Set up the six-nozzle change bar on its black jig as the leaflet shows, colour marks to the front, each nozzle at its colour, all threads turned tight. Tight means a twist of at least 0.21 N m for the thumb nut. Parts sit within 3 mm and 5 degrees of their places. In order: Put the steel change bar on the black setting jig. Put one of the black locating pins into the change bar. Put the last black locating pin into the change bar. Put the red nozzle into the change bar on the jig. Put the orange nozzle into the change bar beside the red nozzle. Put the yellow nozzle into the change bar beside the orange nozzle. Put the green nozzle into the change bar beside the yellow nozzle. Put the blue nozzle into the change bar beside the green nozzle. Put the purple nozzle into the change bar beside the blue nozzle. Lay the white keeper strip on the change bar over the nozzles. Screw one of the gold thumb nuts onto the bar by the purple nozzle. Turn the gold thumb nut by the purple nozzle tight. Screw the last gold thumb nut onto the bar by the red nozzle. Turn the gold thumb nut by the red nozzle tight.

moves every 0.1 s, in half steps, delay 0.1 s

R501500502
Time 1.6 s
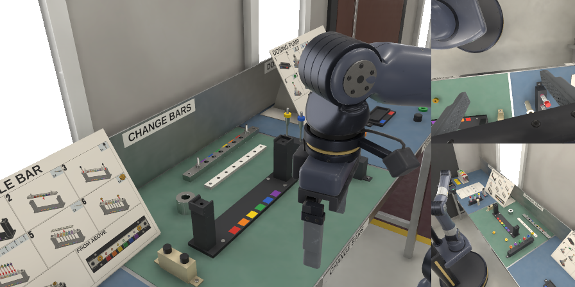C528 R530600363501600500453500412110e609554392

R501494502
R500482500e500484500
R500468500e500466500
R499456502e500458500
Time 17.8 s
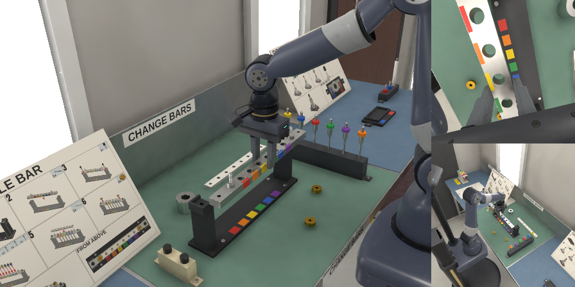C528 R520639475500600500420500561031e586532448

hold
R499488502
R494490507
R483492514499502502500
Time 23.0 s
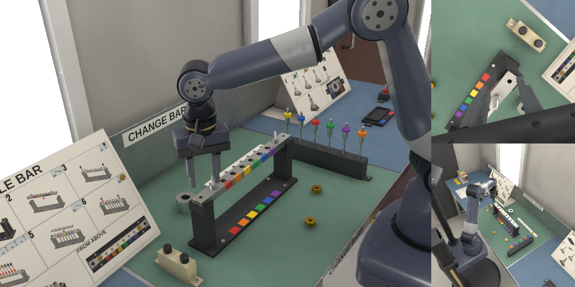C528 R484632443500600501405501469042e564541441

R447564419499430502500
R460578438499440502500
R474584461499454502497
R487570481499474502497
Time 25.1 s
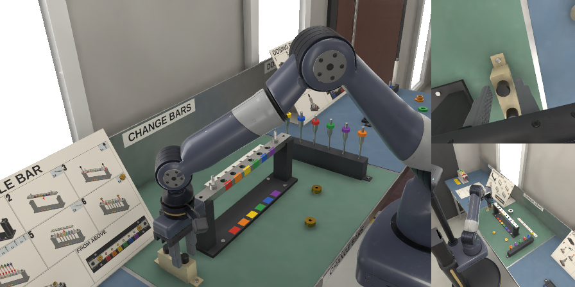C528 R473667427500600500438500422036e542559433

hold
hold
hold
hold
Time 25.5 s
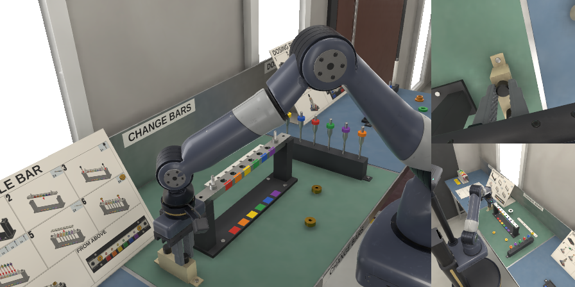C528 R473667427500600500438500422019e542559433

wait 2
R502484501
R502464501
R504434501
R505412504
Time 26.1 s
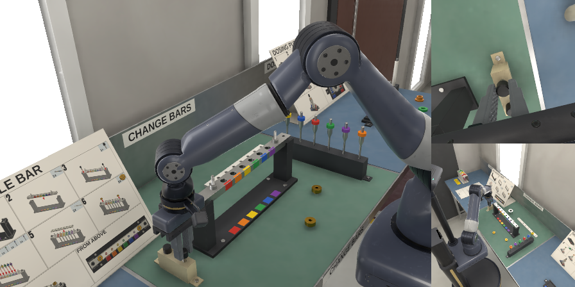C528 R473659427499600500438500422019e545555433

R507390511
R513382520
R522390544
R531408564
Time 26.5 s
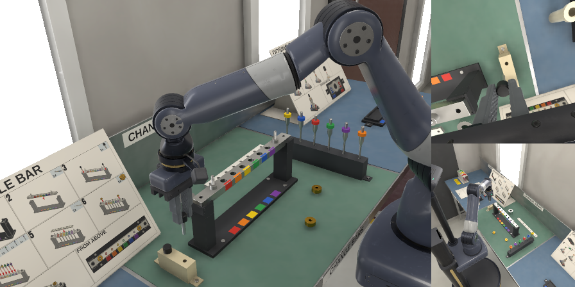C528 R475638430499600500438499422019e553549435

R538430576
R538456576501500498500
R528488559
R517510534
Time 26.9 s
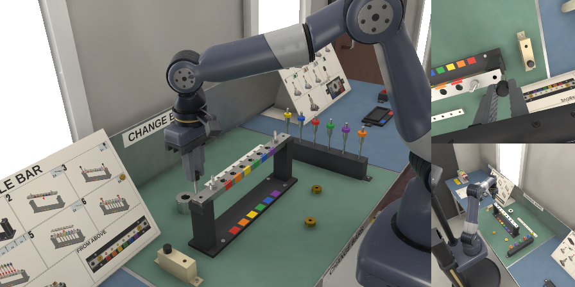C528 R482625447500600500438500422019e563541442

R508514515
R505508506
R504504501
R502502501
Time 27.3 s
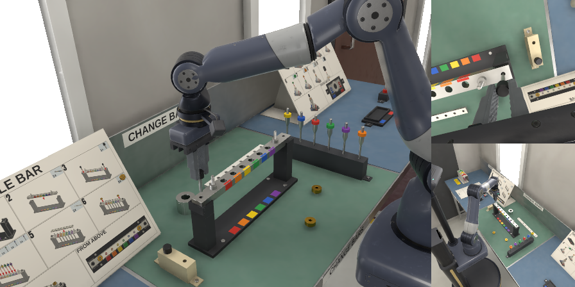C528 R483628449500600500438500422019e563541442

hold
R502498501
R502500501
R501508502
R501518504
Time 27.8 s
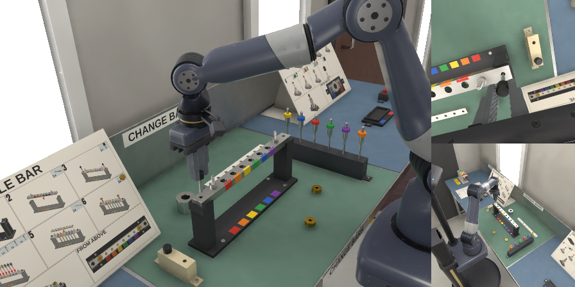C528 R483628449500600500438500422019e563542442

R501522502
R502522501
R502524501
R502528501
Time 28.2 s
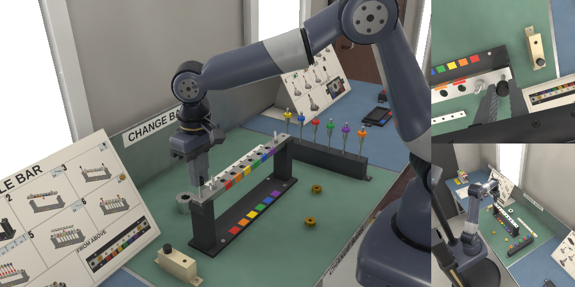C528 R483634449500600500438500422019e561543443

R502530501
R504530501
R502522501
R502510501
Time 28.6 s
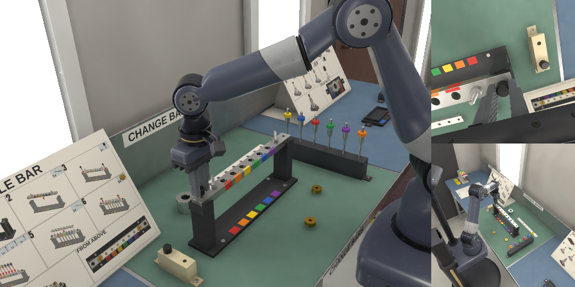C528 R483640449500600500438500422019e559544443

R502504501
hold
hold
R502500501500500500515
hold
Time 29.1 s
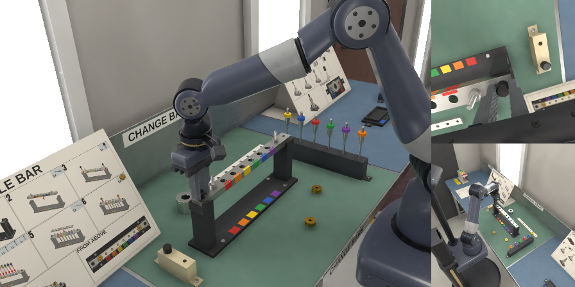C528 R483641449500600500438500422019e558544443

hold
hold
R504498501
hold
hold
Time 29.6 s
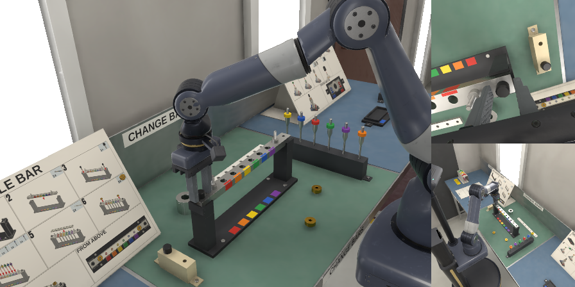C528 R483641449500600500438500422034e558544443

hold
R502484501
R501468498
R488458490
R473456479500500500503
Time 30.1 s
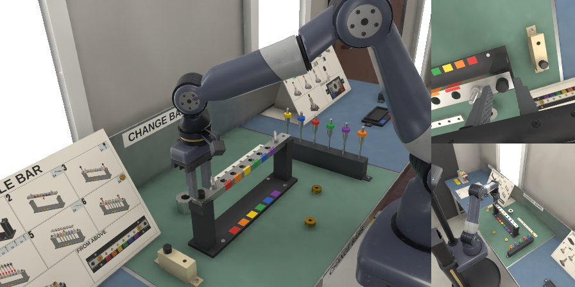C528 R482637449500600500438500422034e559544443

R449474462
R429498450
R431536450
R449566462499500502503
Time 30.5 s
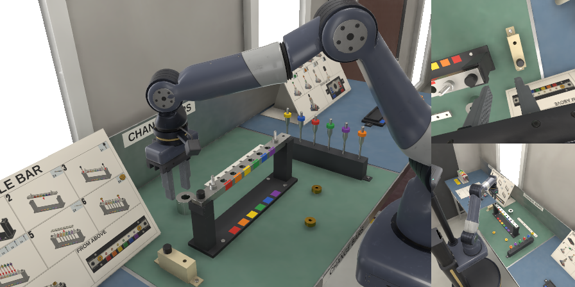C528 R468636439501600500438501422037e549552438

R469582478
R484584489
R495568496
R501548498
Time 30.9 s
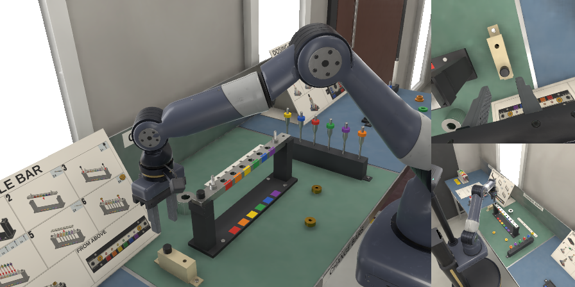C528 R463653435500600500438500422040e541560437

R504528501
R502514501
hold
R502500501
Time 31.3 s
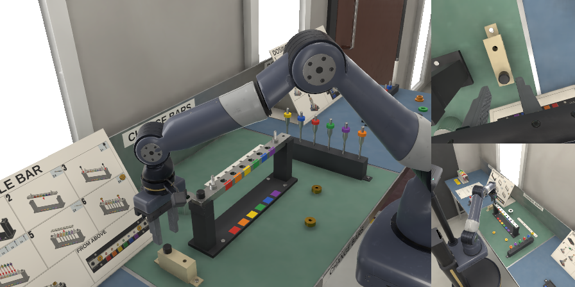C528 R463658435500600500438500422040e539562437

hold
hold
R502512499500500500497
R502528499500500500496
R502536499
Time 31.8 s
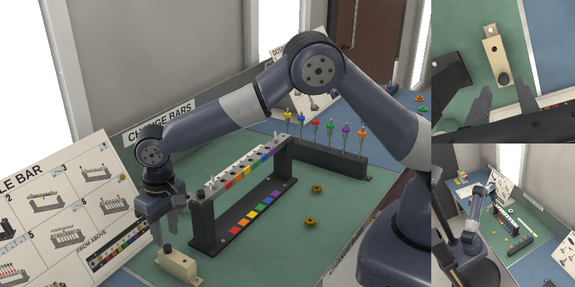C528 R463660435500600500438500422036e539562437

R502534499
R502522499
R502510501
R502502501
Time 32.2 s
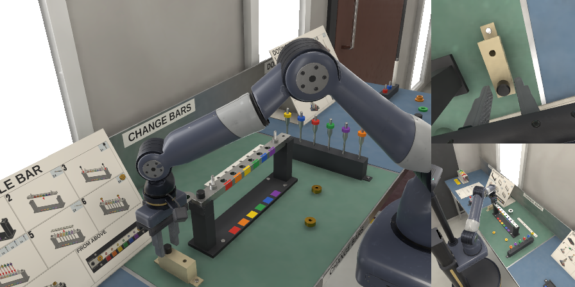C528 R463667435500600500438500422036e537565437

hold
hold
R502498501500500500464
hold
hold
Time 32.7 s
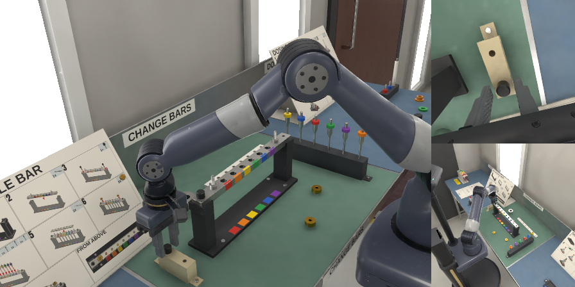C528 R463667435500600500438500422030e536565437

hold
hold
hold
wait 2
R502482501
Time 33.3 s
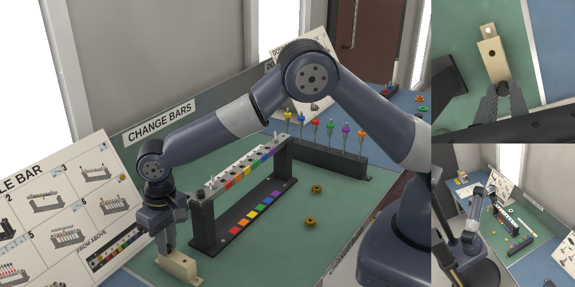C528 R463667435500600500438500422019e536565437

R502464501
R504436501
R506410502
R510390507
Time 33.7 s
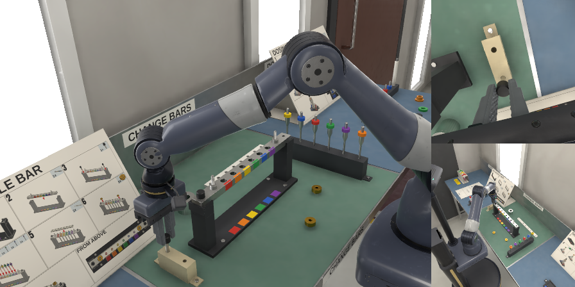C528 R463657435500600500438500422019e539562437

R518384518
R533388535
R547396552
R562418566
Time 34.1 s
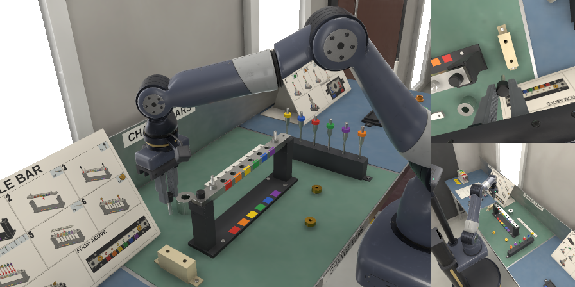C528 R469630442500600500438500422019e552549440

R571432577
R577448584
R581460587
R582472589
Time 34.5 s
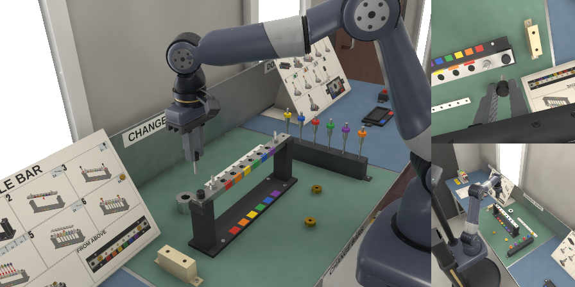C528 R485618460500600500438499422019e567540446

R585478594
R585486594
R585490594
R583490592
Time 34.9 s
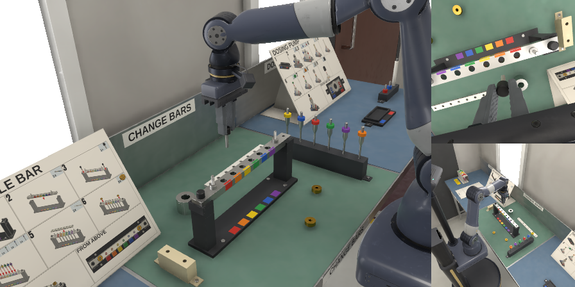C528 R501615478499600500438499422019e577535449

R583490592
R587492595
R587496595
R583504594
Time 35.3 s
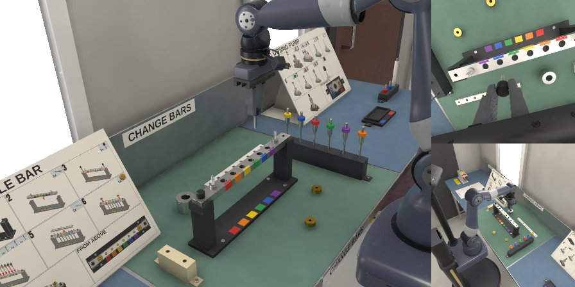C528 R522613501499600499438499422019e589532453

R578518590
R569540577
R553556560
R531554536
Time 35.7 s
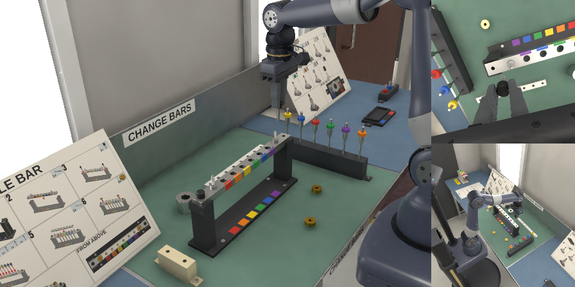C528 R536619516499600499438499422019e591533457

R512546514
R504530501
R502516501
hold
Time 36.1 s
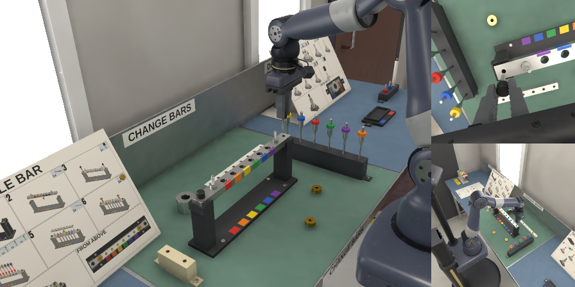C528 R538628519500600500438500422019e589534461

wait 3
R501500498
hold
hold
R500498500
hold
hold
R504508495
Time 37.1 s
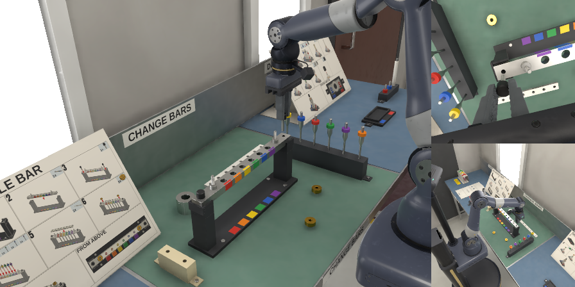C528 R538628519500600500438500422019e589534461

R505518491
R504520495
R502522499
R502526499
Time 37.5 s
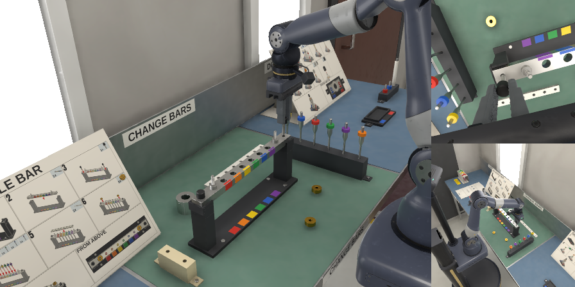C528 R539631518500600500438500422019e589534462

R502528501
R502530501
R500530500
R501522498
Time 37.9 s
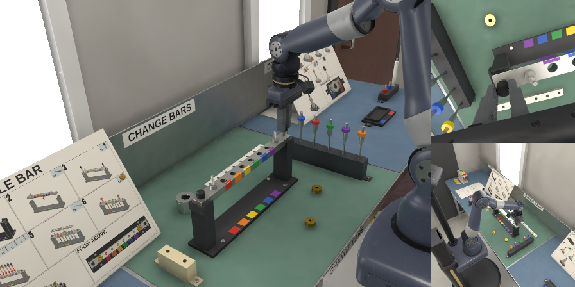C528 R539638518500600500438500422019e587535464

R501512498
hold
hold
R500500500500498500515
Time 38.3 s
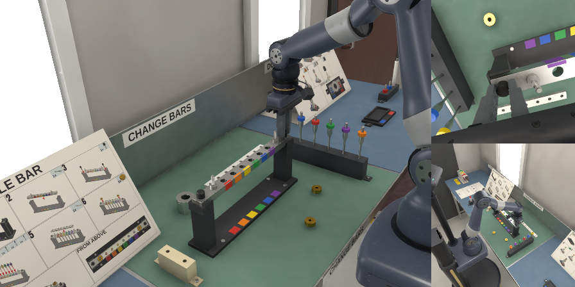C528 R539641518500600500438500422019e586536465

hold
R502500501500500500500
hold
hold
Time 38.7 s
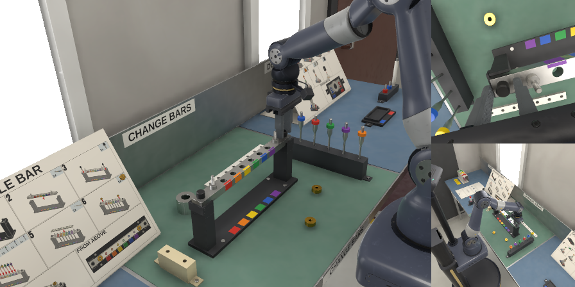C528 R539641518500600500438500421034e586536465

hold
R501482498
R504464501
R524454518
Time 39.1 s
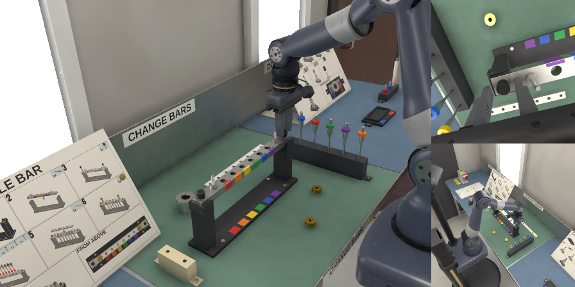C528 R539639518500600500438500422034e586536465

R545454538500500500497
R570466560
R588480576500500500496
R592496577
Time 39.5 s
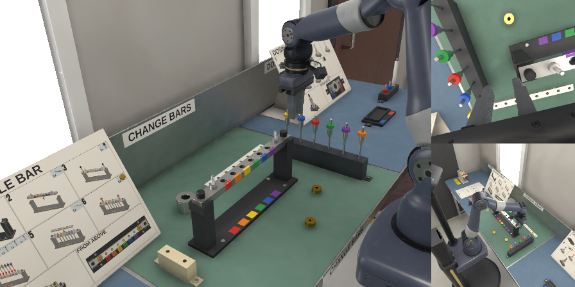C528 R550630528500600500438500422028e591534464

R578508567501502498500
R555518548
R532524526
R514520510
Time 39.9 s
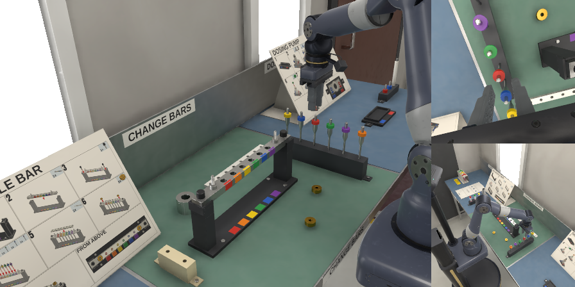C528 R565633541500600499437499422028e595536471

R505514504
hold
hold
hold
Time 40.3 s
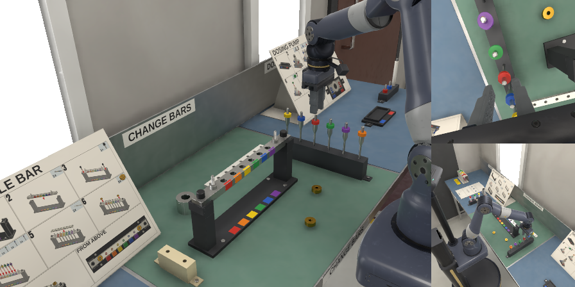C528 R566635542500600500437500422028e595537473

R499510498500500500492
R497522497
R499530498
R501528498
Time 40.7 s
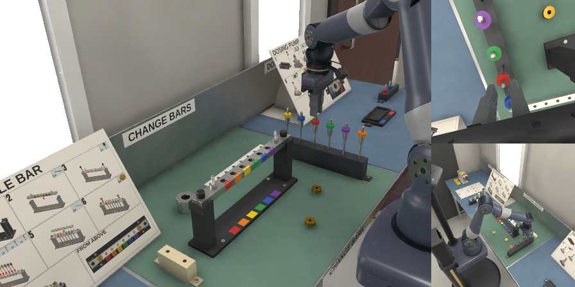C528 R566639542500600500437500422020e594537474

R500520500
R500510500
hold
hold
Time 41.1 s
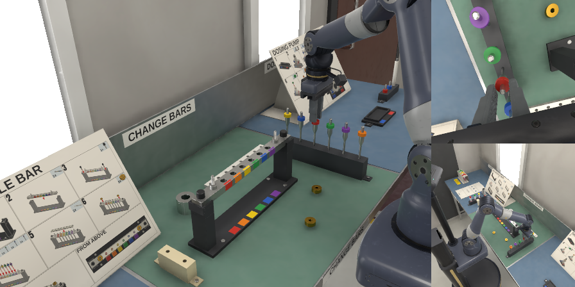C528 R565642542500600500437500422020e593538476

R501500498500500500480
hold
hold
hold
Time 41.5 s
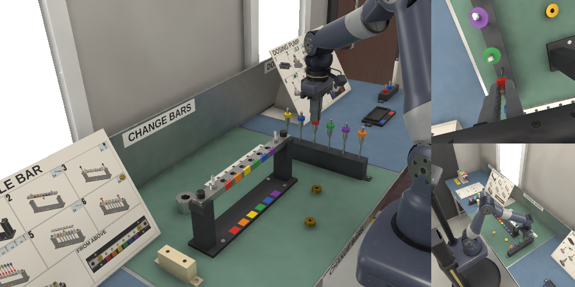C528 R565643542500600500437500422007e593538476

hold
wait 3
R502484501
R502464501
R501434498
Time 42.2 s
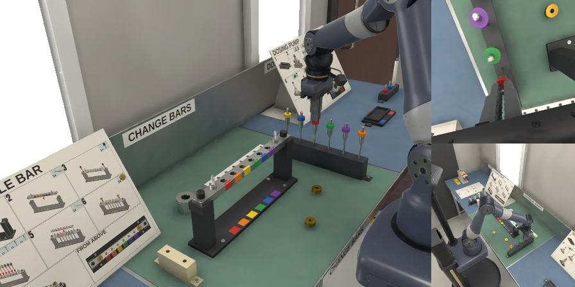C528 R566641542500600500437500422007e594538476

R501408496
R499388496
R494380492
R482380478
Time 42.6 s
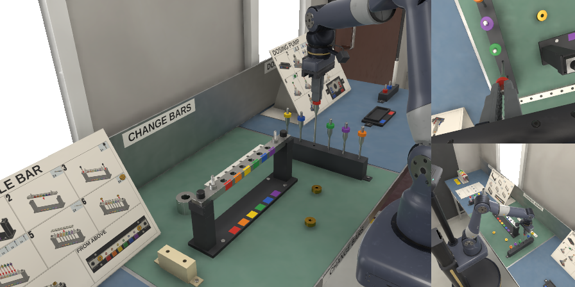C528 R565623542500600500437500422007e597535469

R468388461
R452406444
R438424429
R428448418
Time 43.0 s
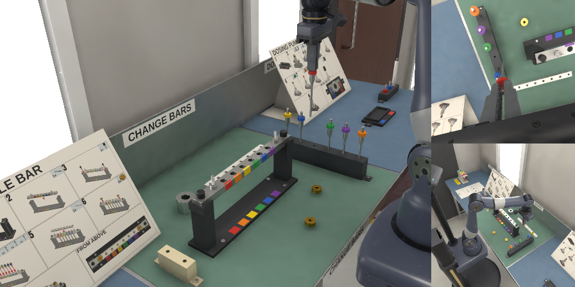C528 R558599534500600500437500422007e598532460

R422466412
R417484406
R419498409499500502500
R419506409
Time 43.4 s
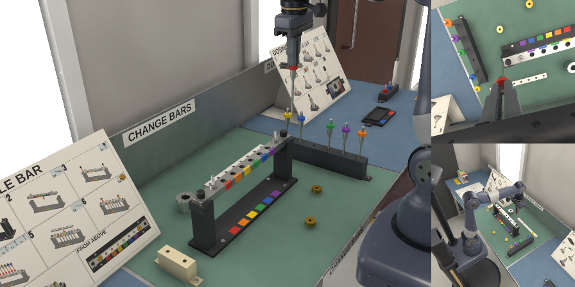C528 R541590515501600500437501422007e597531452

R417512408
R417520408
R417526408
R419526409
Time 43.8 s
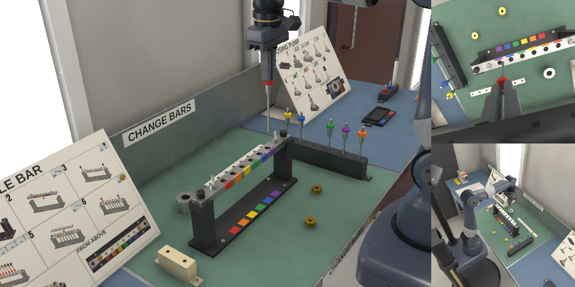C528 R523592495501600501437501422007e594531448

R420526411
R423524416
R431522425
R448516443
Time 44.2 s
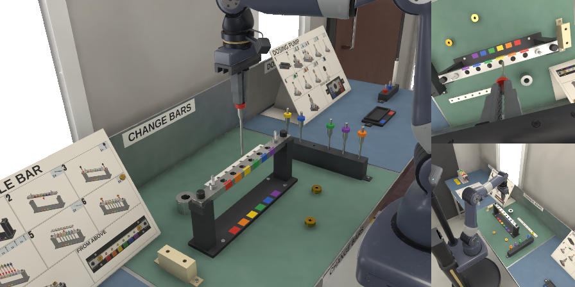C528 R505598475501600501437501422007e585533447

R466512461
R480506477
R489504488
hold
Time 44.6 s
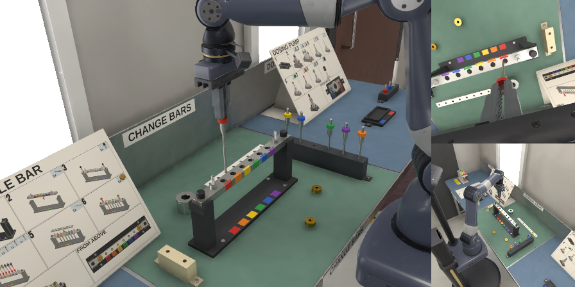C528 R496601465501600500437501422007e578535446

hold
R502498501
hold
R502502501
R501512502
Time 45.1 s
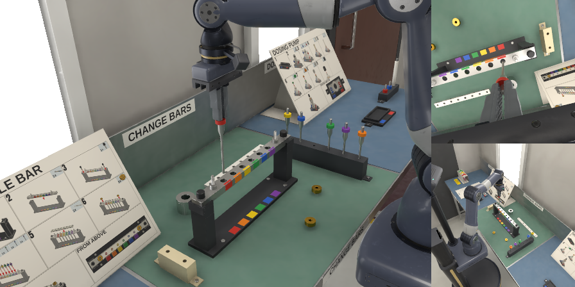C528 R496601464500600500437500422007e578535446

R501524504
R501534504
R501544502
R501556502
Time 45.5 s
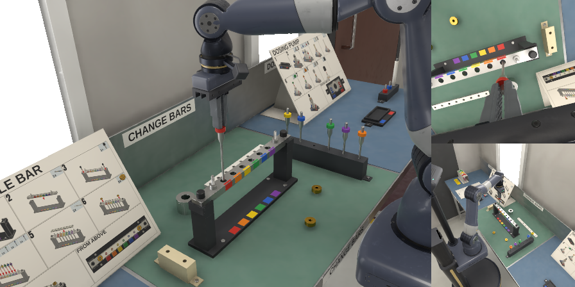C528 R495607465500600500437500422007e577535446

R501566502
R502572501
R502576501
R502576501
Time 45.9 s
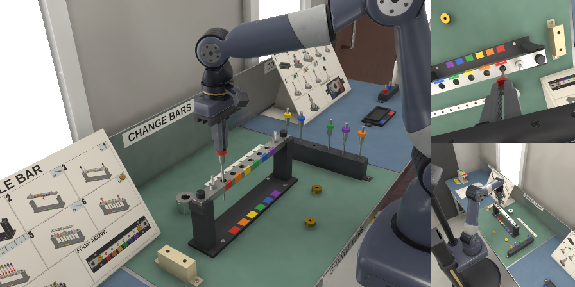C528 R495623465501600500437501422007e574536447

R502570501
R502558501
R502538501499498502500
R502524499
